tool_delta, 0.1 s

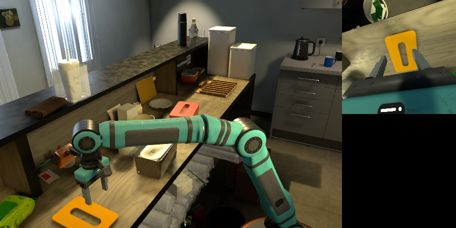R -262 630 709, 0 100 0, -49 0 -87, 69. Base. Camera 774, -1 43 90, 100 2 0

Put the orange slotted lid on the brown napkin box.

R492504508 B500500500
